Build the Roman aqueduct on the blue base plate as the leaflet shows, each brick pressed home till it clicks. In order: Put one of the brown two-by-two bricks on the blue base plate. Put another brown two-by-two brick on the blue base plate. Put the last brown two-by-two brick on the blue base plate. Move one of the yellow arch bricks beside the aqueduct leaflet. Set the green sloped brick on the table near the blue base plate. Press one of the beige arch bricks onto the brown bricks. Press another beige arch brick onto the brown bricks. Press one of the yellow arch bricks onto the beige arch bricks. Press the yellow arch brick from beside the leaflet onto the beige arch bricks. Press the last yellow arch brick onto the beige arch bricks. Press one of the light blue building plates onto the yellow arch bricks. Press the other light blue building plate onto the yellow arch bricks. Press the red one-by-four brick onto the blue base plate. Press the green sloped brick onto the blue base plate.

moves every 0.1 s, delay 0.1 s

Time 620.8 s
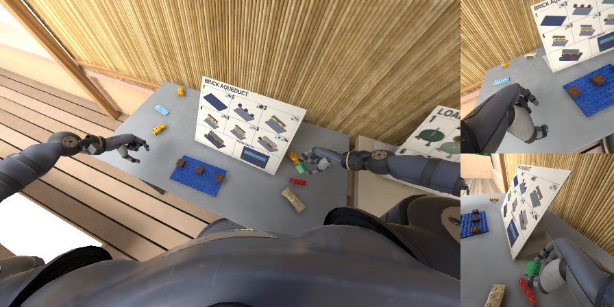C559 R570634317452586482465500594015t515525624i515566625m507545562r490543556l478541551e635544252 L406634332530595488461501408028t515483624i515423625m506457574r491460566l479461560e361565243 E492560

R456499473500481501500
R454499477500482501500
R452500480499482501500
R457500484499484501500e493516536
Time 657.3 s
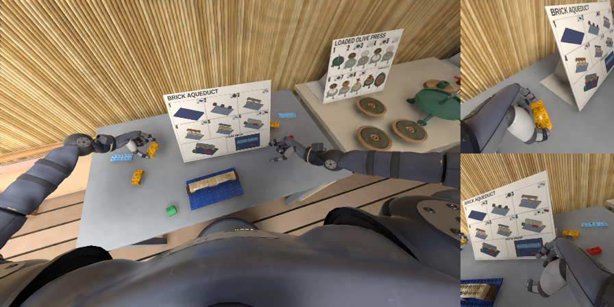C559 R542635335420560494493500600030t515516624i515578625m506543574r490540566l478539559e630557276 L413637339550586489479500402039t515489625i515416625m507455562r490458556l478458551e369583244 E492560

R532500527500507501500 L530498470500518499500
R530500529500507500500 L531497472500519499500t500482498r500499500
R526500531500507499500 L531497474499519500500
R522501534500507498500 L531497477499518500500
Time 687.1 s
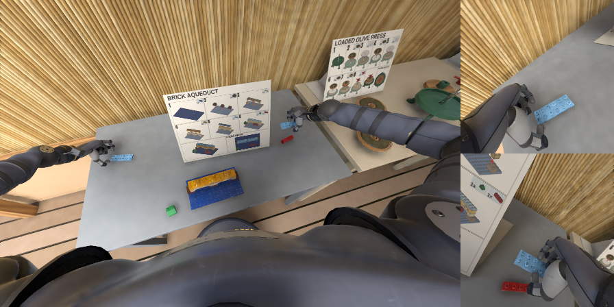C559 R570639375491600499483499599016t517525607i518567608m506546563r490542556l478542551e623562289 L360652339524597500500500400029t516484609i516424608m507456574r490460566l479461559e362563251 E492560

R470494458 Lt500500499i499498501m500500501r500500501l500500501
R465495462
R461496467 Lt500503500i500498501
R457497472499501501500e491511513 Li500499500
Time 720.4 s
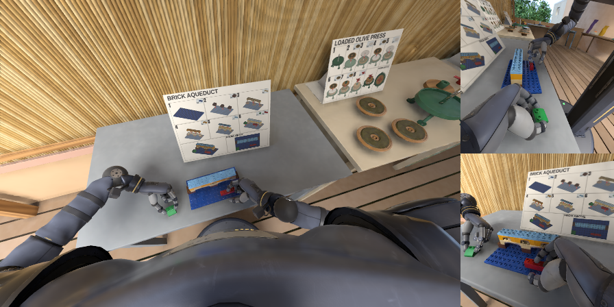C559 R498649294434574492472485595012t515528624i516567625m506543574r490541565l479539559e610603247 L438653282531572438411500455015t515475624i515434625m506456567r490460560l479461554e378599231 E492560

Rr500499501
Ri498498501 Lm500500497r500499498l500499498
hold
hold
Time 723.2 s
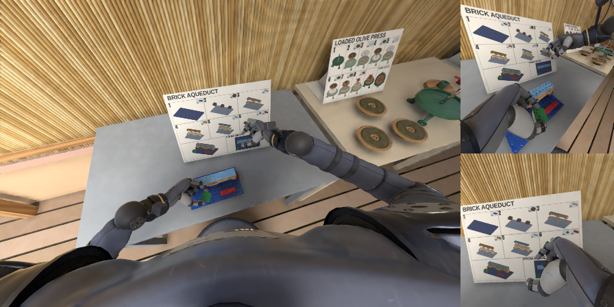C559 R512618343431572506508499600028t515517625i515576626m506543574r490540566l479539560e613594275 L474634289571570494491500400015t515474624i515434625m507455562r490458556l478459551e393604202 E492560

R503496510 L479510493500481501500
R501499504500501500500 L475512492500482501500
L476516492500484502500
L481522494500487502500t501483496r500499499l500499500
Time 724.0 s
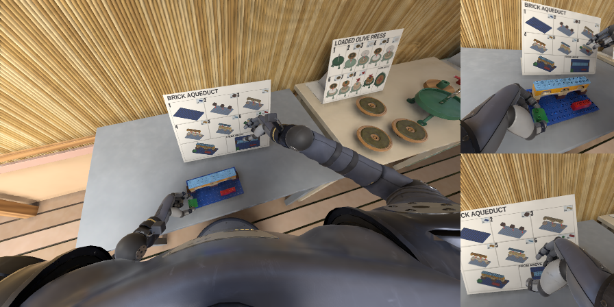C559 R513617347431572508512500599028t515517625i515576626m506543574r490540566l479539560e612594277 L460647285566572521530500405015t515475624i515434625m507455562r490457556l478458551e412597177 E492560

hold
L501500500
hold
L500501500
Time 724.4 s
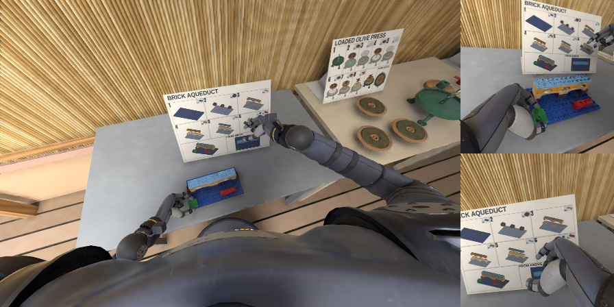C559 R513617347431572508512500599028t515517625i515576626m506543574r490540566l479539560e612594277 L459648286566572521530500405015t515475624i515434625m507455562r490457556l478458551e412598177 E492560

L500503500
L501504500
L501504500
L500503500
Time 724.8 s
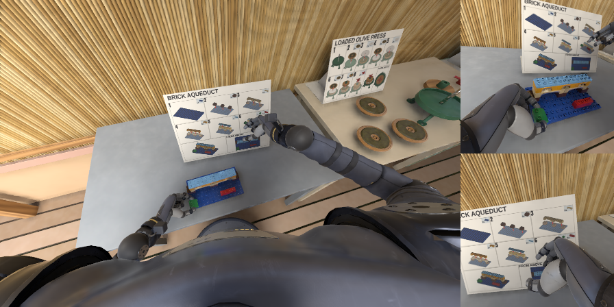C559 R513617347431572508512500599028t515517625i515576626m506543574r490540566l479539560e612594277 L460650285566572520530500405015t515475624i515434625m507455562r490457556l478458551e412598177 E492560

hold
hold
L500503500t501479494i503521493
L500504500t501476493i504524492
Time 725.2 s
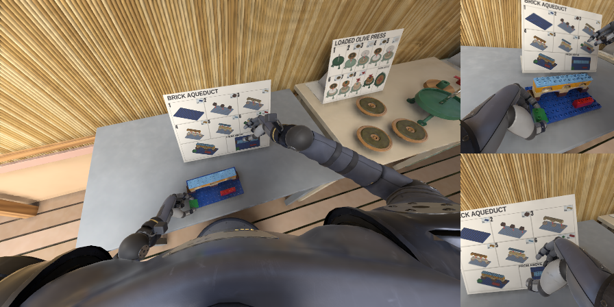C559 R513617347431572508512500599028t515517625i515576626m506543574r490540566l479539560e612594277 L460650286566572521530500405015t515475624i515434625m507455562r490457556l478458551e412598178 E492560

L500506500t501476492
L500508500t501475492i504524491
L500510499
L500510500
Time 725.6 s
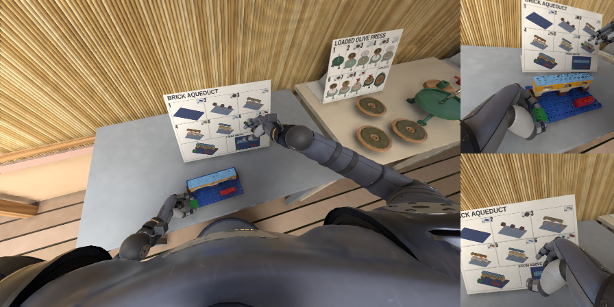C559 R513617347431572508512500599028t515517625i515576626m506543574r490540566l479539560e612594277 L460652286566572521530501405015t516475624i516434625m507455562r490457556l478458551e412598178 E492560

hold
R500500501 L500509499t501475492
hold
hold
L501503499t500481495i502518495
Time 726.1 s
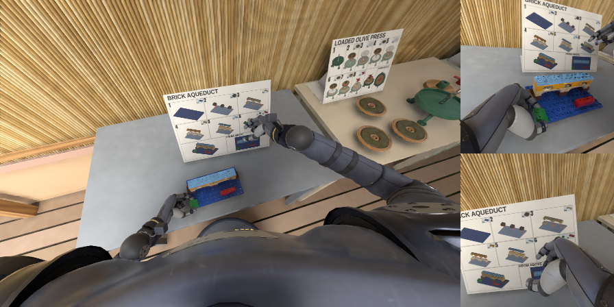C559 R513617347431572508512500599028t515517625i515576626m506543574r490540566l479539560e612594278 L459652286567572521530501404015t517475624i516435625m507455562r490457556l478458551e411598179 E492560

L501498499t500493499i501506499
L500498499t500501500i501500500
L500498500500499500500t501503500i501499500
Lt501503500i500498500
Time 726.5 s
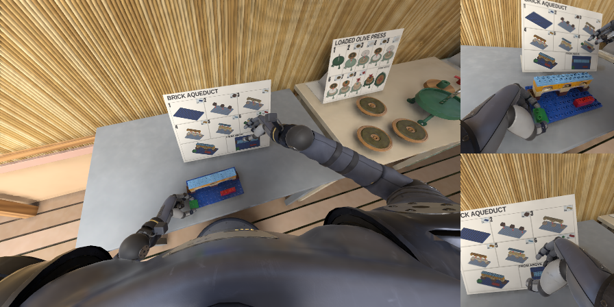C559 R513617347431572508512500599028t515517625i515576626m506543574r490540566l479539560e612594277 L460651285566572521530500404018t516477624i516433626m507455562r490457556l478458551e412598178 E492560

L500498500t501504500i500497500
L500494500t500503500i500495500m500501505r500502504l501502503
L500487500t499501500i499495500m500501506r500501503l501503504
L500480500m500499507r500502507l500501504
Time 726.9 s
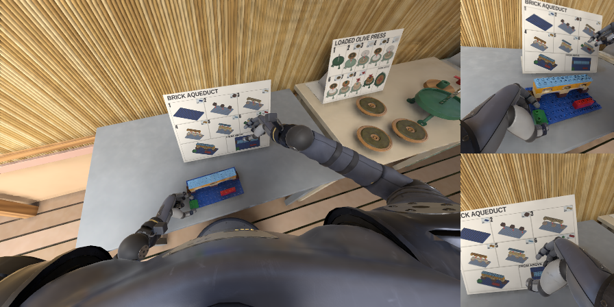C559 R513617347431572508512500599028t515517625i515576626m506543574r490540566l479539560e612594277 L460650285566572521530500405023t517480624i516430626m507456564r490458556l478458551e412598177 E492560

L498476500500501500500t499502500i500496500m500500506r500501504l500501502
L491473506500505500500t499503500i500496500m500500505l500500502
L483472512500509500500m500501504r500500502
L476474517500512500500r500500502l501500502
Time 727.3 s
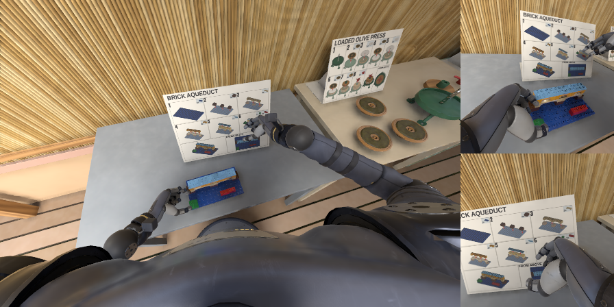C559 R513617347431572508512500599028t515517625i515576626m506543574r490540566l479539560e612594278 L458639287566572519527500404027t516482624i515424626m507456572r490460562l478460556e407596178 E492560

L473478521500514499500r500500502
L474478523500515499500r500500502l500500502
L476478523500515500500r500500502l500500502e437447559
L477483520500514500500e453445552
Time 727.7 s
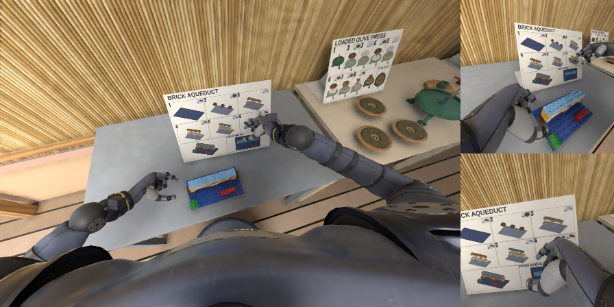C559 R513617347431572508512500599028t515517625i515576626m506543574r490540566l479539560e613594277 L447628295569572505507500400028t515483624i515423626m507457574r490460565l479461558e377583198 E492560

L477488516500511500500e472456537
L481492511500507500500e490481517
L488495506500505499500
L495497502500503499500
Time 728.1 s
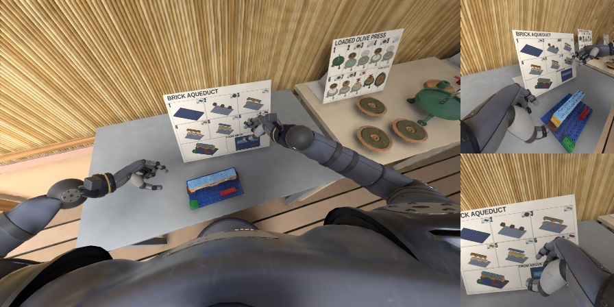C559 R513617347431572508512500599028t515517625i515576626m506543574r490540566l479539560e612594277 L437622302569572492489500401029t515483624i515423626m507457574r490460566l478461559e363566214 E492560

hold
hold
R500500500
hold
L501500499
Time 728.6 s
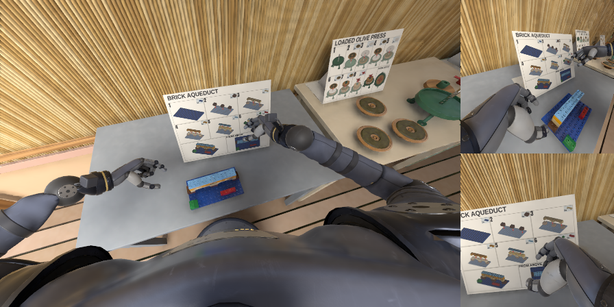C559 R513617347431572508512500599028t515517625i515576626m506543574r490540566l479539560e612594277 L436622302569572491487500401029t515483624i515423626m507457574r490460566l478461559e364567214 E492560

hold
hold
hold
hold
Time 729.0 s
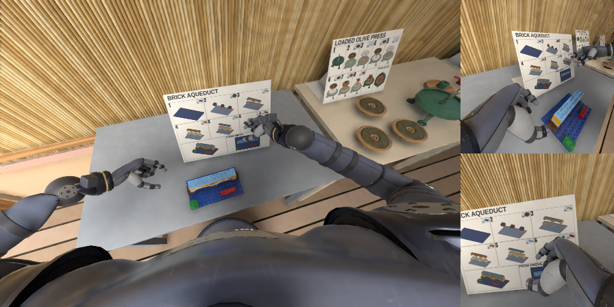C559 R513617347431572508512500599028t515517625i515576626m506543574r490540566l479539560e612594277 L436622302569572491487500401029t515483624i515423626m507457574r490460566l478461559e364567214 E492560

hold
hold
hold
hold
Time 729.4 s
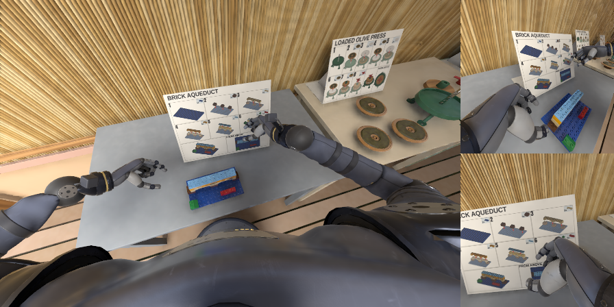C559 R513617347431572508512500599028t515517625i515576626m506543574r490540566l479539560e612594277 L436622302569572491487500401029t515483624i515423626m507457574r490460566l478461559e364567214 E492560

done
